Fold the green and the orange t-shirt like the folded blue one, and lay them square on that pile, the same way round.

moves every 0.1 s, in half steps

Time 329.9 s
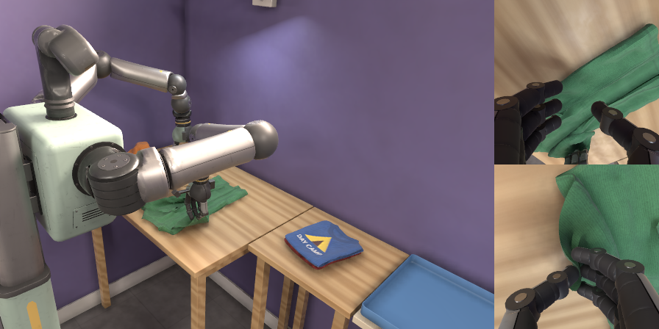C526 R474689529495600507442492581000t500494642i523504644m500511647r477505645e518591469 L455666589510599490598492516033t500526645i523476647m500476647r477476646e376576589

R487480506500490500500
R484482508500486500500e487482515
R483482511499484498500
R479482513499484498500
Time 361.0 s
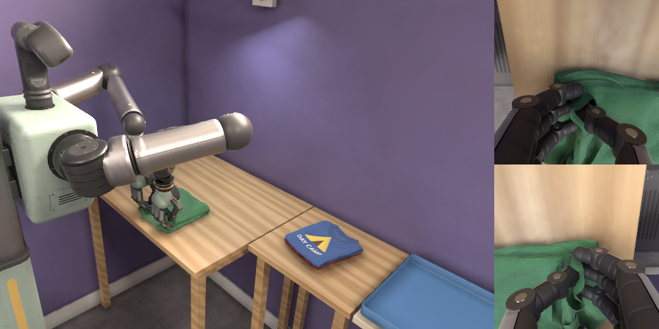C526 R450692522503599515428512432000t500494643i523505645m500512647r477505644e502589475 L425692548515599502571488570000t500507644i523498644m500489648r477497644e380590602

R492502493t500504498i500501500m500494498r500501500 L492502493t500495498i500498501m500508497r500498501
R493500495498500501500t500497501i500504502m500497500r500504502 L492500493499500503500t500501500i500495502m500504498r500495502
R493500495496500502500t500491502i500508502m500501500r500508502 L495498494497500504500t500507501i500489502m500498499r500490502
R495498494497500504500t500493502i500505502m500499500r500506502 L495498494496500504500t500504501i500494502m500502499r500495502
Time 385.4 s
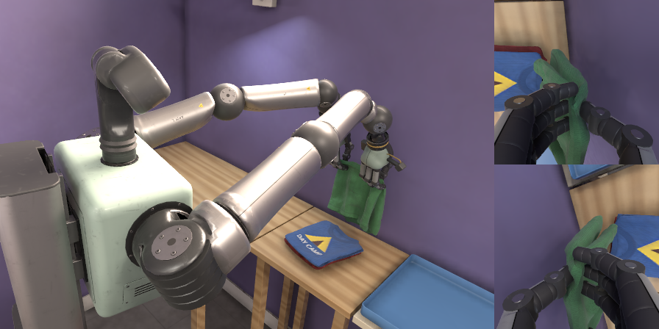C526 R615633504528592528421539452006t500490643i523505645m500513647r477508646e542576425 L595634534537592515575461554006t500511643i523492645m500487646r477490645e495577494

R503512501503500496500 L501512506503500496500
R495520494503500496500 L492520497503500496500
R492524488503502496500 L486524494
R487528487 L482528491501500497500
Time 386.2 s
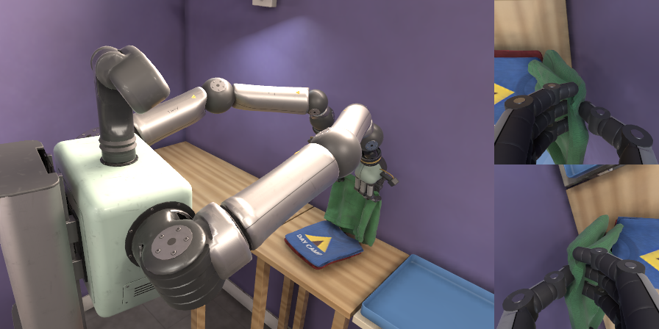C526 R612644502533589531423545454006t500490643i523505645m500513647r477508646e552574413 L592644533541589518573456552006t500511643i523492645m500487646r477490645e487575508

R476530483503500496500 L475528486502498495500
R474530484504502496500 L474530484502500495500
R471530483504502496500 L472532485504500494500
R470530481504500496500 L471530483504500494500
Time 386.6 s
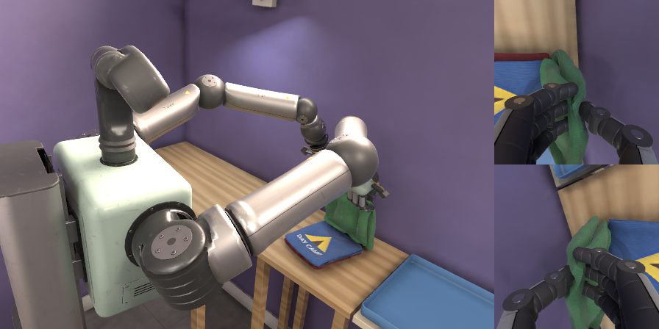C526 R607651499537587533425548456006t500490643i523505645m500513647r477508646e557574406 L587651530545587520571452552006t500511643i523492645m500487646r477490645e480575516

R472532480505500493500 L470532481504500494500
R470534481505500493500 L470534481505500493500
R468534480505502493500 L470534479505498493500
R467534479505502493500 L468532480505498493500
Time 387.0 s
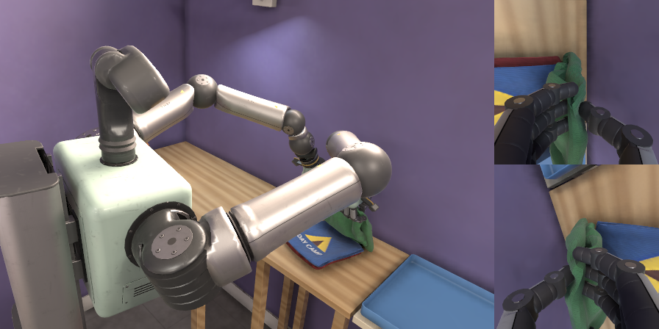C526 R601658495542584536427554458005t500490643i523505645m500513647r477508646e561576399 L581659526549584524568446550006t500511643i523492645m500487646r477490645e475577522

R469532478505500493500 L468532480504500491500
R472528480505500493500 L470528481504500491500
R479520486504500496500 L479520486
R485514492503500496500 L487514491503500496500
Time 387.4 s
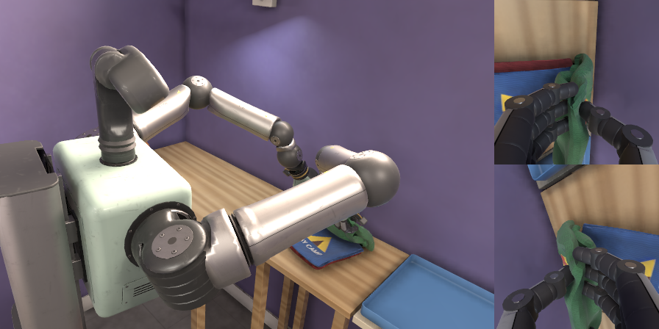C526 R596664492546580539430559460005t500490643i523505645m500513647r477508646e564578395 L576665522554580526564441549006t500511643i523492645m500487646r477490645e471579526

R493506495 L491508496
hold
hold
hold
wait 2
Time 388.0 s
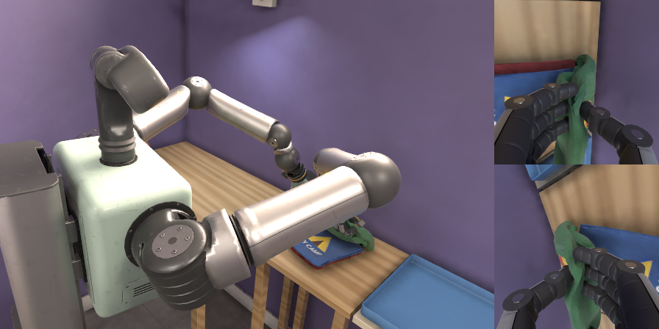C526 R595665491546580539430560460005t500490643i523505645m500513647r477508646e564578395 L575666522554579527564440548006t500511643i523492645m500487646r477490645e471580527

R501498497
hold
hold
hold
R496498496 L494498496
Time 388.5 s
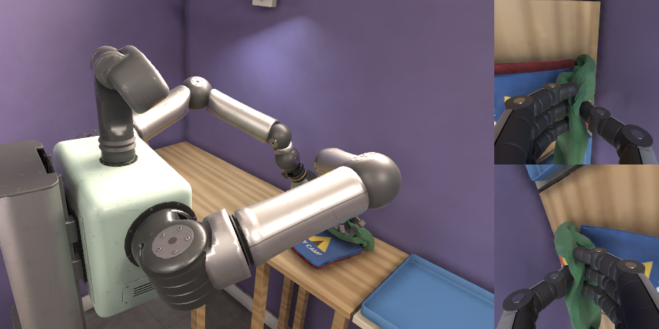C526 R595665491546580539430560460005t500490643i523505645m500513647r477508646e564578395 L575666522554579527564440548006t500511643i523492644m500487646r477490645e471580527

R489498492501500497500 L490498494502500499500
R483500488503500496500 L483500488503500496500
R477502485503502496500 L477500485
R473502482503502496500 L474502484503498496500
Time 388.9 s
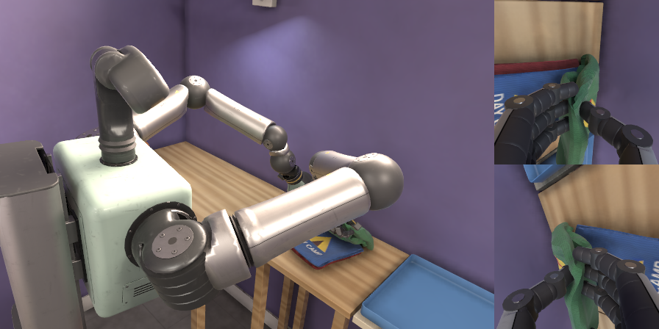C526 R592666489548578540432562462005t500490643i523505645m500513647r477508646e565578393 L571666520556578528563438547006t500511643i523492644m500487646r477490645e469580528

R470502481504500496500 L471502483504498494500
R473502482504500496500 L471504483
R476504483502500495500 L474504484503500496500
R477506485502500495500 L477506485504500496500
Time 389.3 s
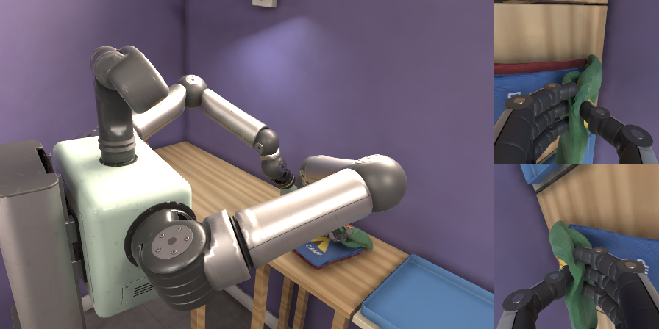C526 R587667485551575542434566463005t500490643i523505645m500513647r477508646e565578391 L566667516558575530560435546006t500511643i523492644m500487646r477490645e467580530

R478510487503502496500 L478510487504500496500
R478514487504502496500 L478514487502500495500
R478518487504500494500 L479518486502500495500
R479520486502500495500 L480520487504498494500
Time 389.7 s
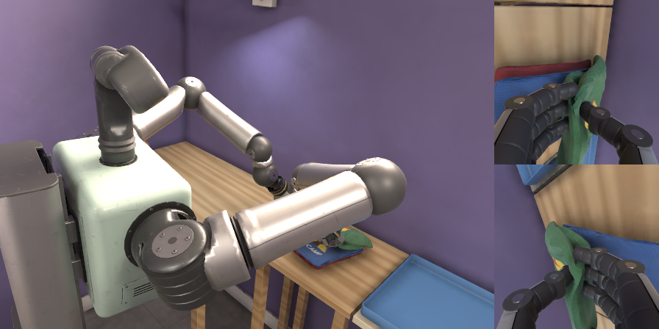C526 R582670483554572543437569465005t500490643i523505645m500513647r477508646e566579392 L562671514561572532557432545006t500511643i523492644m500487646r477490645e466581531

R480520487503500496500 L480520487504498496500
R480520487504500496500 L480520487504500496500
R483518488504502496500 L483520488504500496500
R483520488503502496500 L484520490502500495500
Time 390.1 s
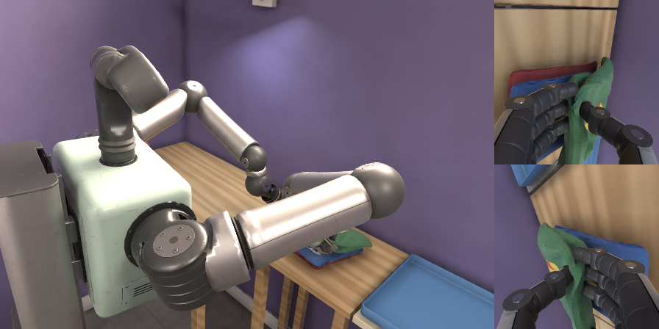C526 R579675481557569545438572467005t500490643i523505645m500513647r477508646e566582393 L558675511563569535555428543006t500511643i523492644m500487646r477490645e467584531

R486522489502500495500 L485520487502500495500
R486520489504500494500 L486520489504500496500
R486520489504500496500 L486520489504500496500
R489516492503500496500 L487516493e507506496
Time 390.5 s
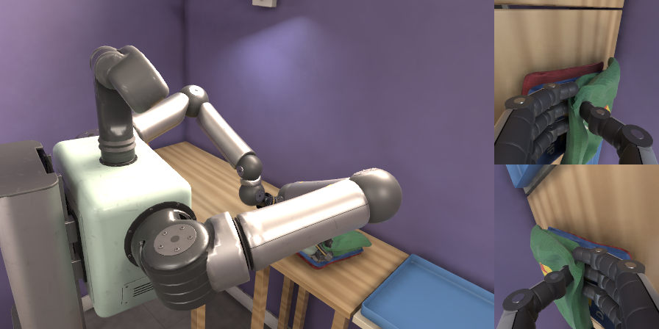C526 R576680479559566546441575469005t500490643i523505645m500513647r477508646e566586395 L556680509566566536552426542006t500511643i523493644m500487646r477490645e468588532

R491510496 L491510496501498497500e505504497
R494504496 L496502497
hold
hold
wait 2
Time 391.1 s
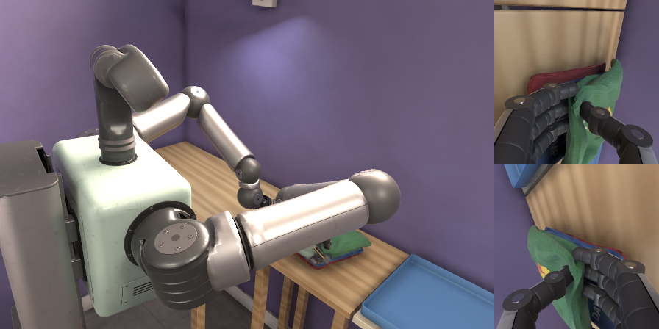C526 R576681478560566546442575469005t500490643i523505645m500513647r477508646e566587396 L555681509566565537551425542006t500511643i523493644m500487646r477490645e468588531

hold
R496498497502502499500 L496500497
R494500496 L494500496502500499500
R490502494501500497500 L490502494501500497500
R489502492503500496500 L487504493503500496500
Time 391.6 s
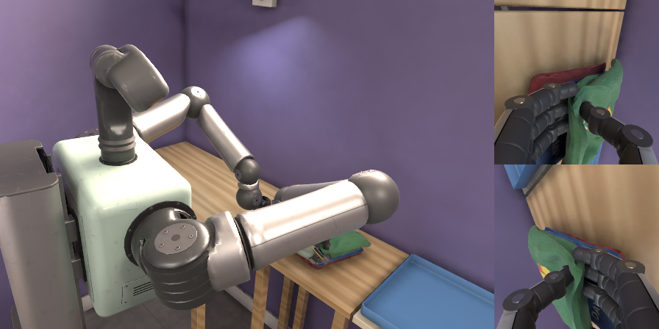C526 R575681478560565546442576470005t500490643i523505645m500513647r477508646e566588396 L554682509567565537550424542006t500511643i523493644m500487646r477490645e468589531

R487504493503500496500 L487504493503500496500
R488506495503500496500 L490504494503500496500
R490506494503500496500 L490506494
R492506493503500496500 L492506493503500496500
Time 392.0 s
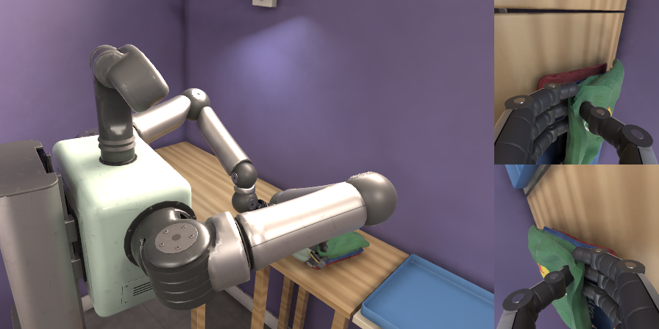C526 R573683477562562548444578471005t500490643i523505645m500513647r477508646e566589398 L552683508568563538549423540006t500511643i523493644m500487646r477490645e469590531

R492506493503500496500 L492506493
R493506495 L493506495503500496500
R494506496501502497500e494502510 L494506496
hold
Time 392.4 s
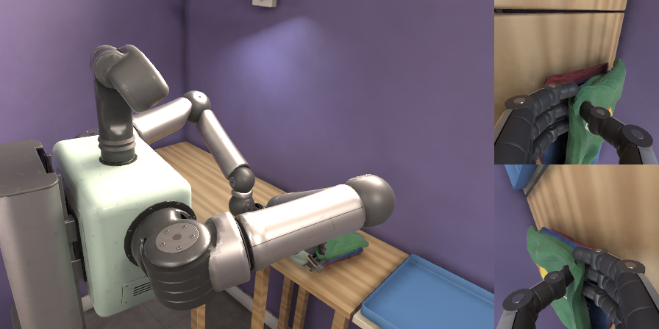C526 R572685476563561548445579473005t500490644i523505645m500513646r477508646e566591399 L551685507570560539547421539006t500511643i523493644m500488646r477490645e470592531

R496500497 L496502497
Rt500510496
hold
hold
Ri500498499
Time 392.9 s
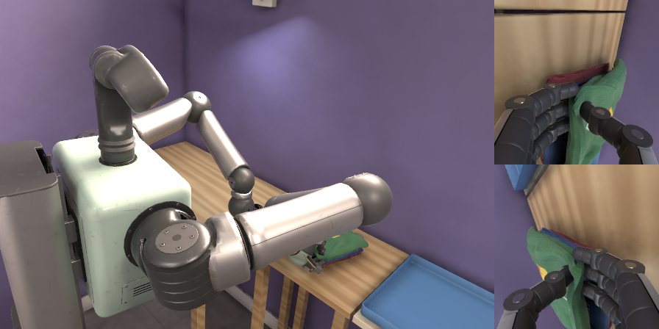C526 R572685476564560548446579473005t500490644i523505644m500513647r477508646e565591400 L551685507569560539547421539006t500511643i523493644m500488646r477490645e470592531

hold
hold
Rm500491497
hold
Rr500496498
Lt500492497
hold
Ri500499500
Li500502500
hold
hold
Li500503499m500506498
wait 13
Rt500508496i500501500m500492498r500497499
R500496500t500502499i500504501m500495499r500501500 L500498500
Rt500495501i500508502m500500499r500505501 L500496500t500494498i500501500m500505499r500502500
R502494499t500497501i500506502m500498500r500504501 L501494502t500499500i500497501m500502500r500499501
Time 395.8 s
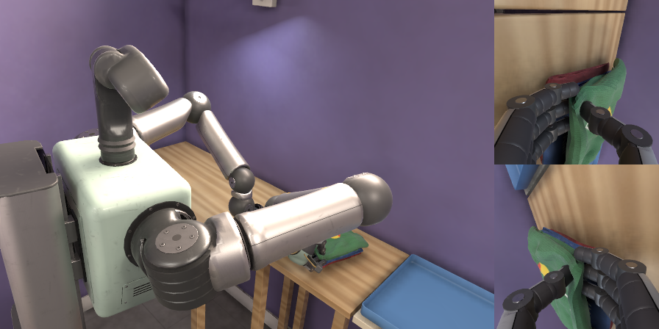C526 R572685476564560548446579473007t500489644i523508645m500513647r477510646e565591400 L551685507569560539547421539006t500511643i523493645m500487646r477490645e470592531

R502492499t500493501i500507501m500502500r500506501 L501492502t500506501i500491501m500497500r500494501
R503492501t500496501i500503501m500500499r500503501 L503492501t500504501i500493501m500499500r500497501
R501492502t500493500i500505500m500504499r500504500 L503492501t500508501i500492501m500496500r500493501
R503492501t500498500i500501500m500501500r500501500 L503492501t500505501i500497500m500498500r500498500
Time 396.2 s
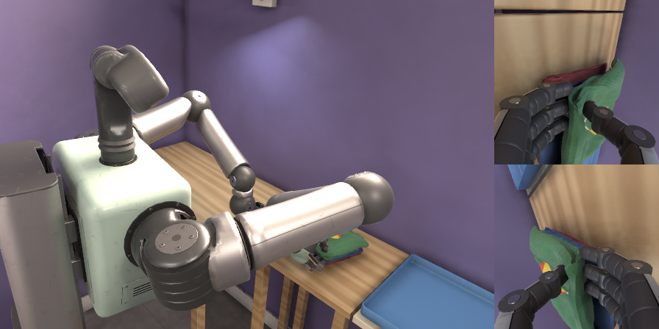C526 R573683477564560548446579473014t500483645i523514647m500514646r477515647e565590399 L552684507569561539547421539013t500516644i523486646m500485646r477486646e469592531

R502492499t500497500i500504500m500504501r500503500 L503490501t500506500i500495500m500496500r500495500
R502494499t500500499i500502500m500501501r500501500 L503490501t500501500i500498500m500499500r500499500
R502494499t500497500i500505500m500504500r500504500 L501492502t500504500i500495500m500496500r500496500
R503494501t500500499i500501500m500501500r500501500 L500494500t500501500i500498500m500498500r500498500
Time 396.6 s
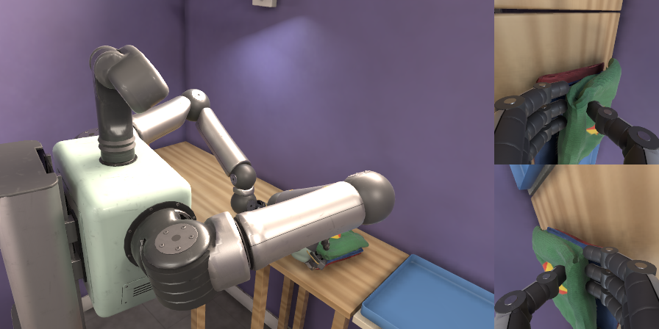C526 R574682477564560548445579473019t500481645i523517647m500517647r477517647e566589399 L553682508569560539547421539020t500520645i523482646m500482646r477482647e469591532

R500494500t500497500i500504500m500504500r500504500 L500494500t500505500i500495500m500495500r500495500
Rt500494500i500506500m500506500r500506500 Lt500507500i500493500m500493500r500493500
R499496498t500490500i500510500m500509500r500509500 Lt500508500i500492500m500492500r500492500
Rr500508500 L499498498
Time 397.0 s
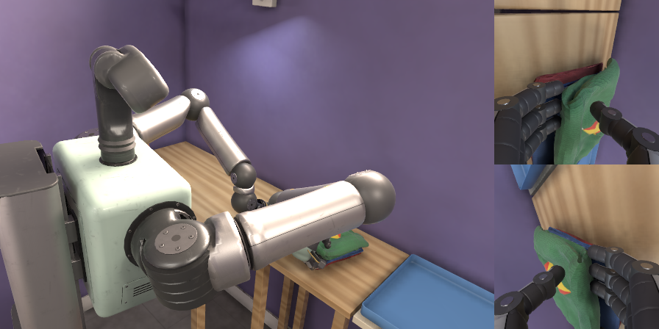C526 R574681477564560548446579473029t500476645i523523647m500523647r477523647e566589398 L553682508569560539547421539033t500526645i523475646m500475646r477476647e468590532

Rm500505500
R497498499
Lm500498500
hold
R495498498 L496500496
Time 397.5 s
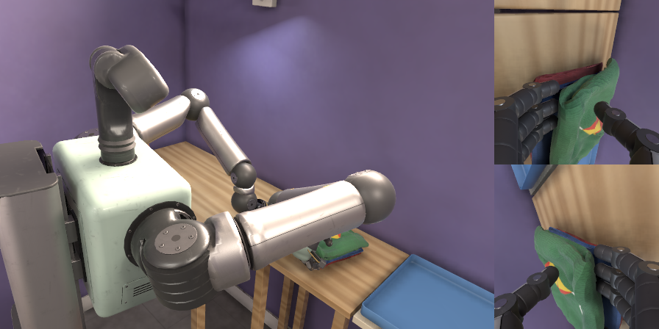C526 R574681477564560548446579473040t500470645i523528647m500528647r477528647e566589398 L553682508569560539547421539039t500529645i523472646m500473646r477472647e468590532

R491500496 L492500493t500501500i500499500m500497501r500499500
R484500490 L485498487
R480498487 L481498485
R477498485 L478498482m500499500e509504496
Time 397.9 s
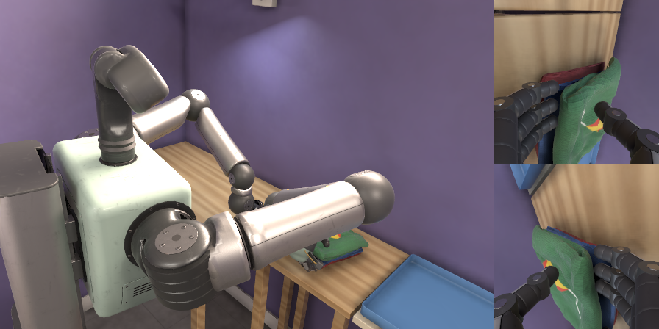C526 R571681475564560548446579473040t500470645i523528647m500528647r477528647e565589399 L550682506569560539547421539042t500530645i523472646m500471647r477472647e469591532

R473500482t500499500i500501500m500501500 L475500481e510500493
R470500481 L472500480
R470500481 L472498480
R476500483 L476498483
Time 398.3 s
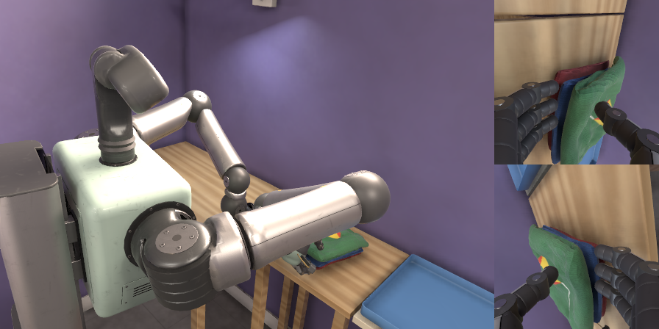C526 R566682472564560548446579473041t500470645i523529647m500529647r477528647e564591402 L545682503569560539547421539042t500530645i523471646m500471647r477472647e470592531

R479498486 L480498487
R484494486498498501500 L482494491498500501500
R488488486496498504500e503482487 L484488495497500504500
R492478484494500510500 L486478498494500510500
